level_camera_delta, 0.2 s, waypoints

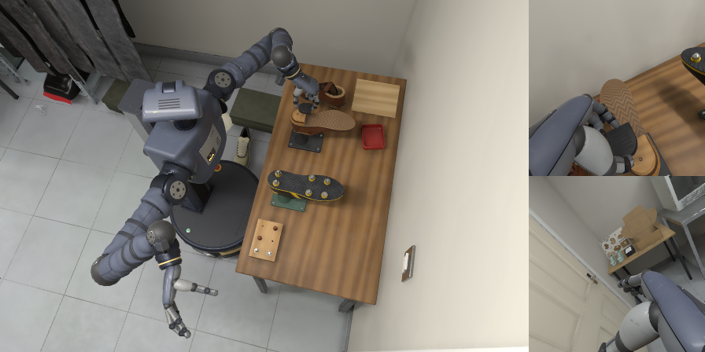R -233 1076 94, 80 30 -52, -55 6 -83, 96, tips 15 -12 123, 21 106 124, 4 106 125, -13 107 122, -28 104 102. L 69 1331 850, -6 96 -26, -97 1 24, 30, tips 15 -14 124, 15 -73 125, 6 -44 67, -10 -41 60, -22 -41 55. Base. Camera 2378, -6 92 39, 100 7 0

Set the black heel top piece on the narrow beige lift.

R500500500i500500500m500500500r500500500 L485505493501501501485t500494499i501505499m500500500r500500500l501501500 B500500500
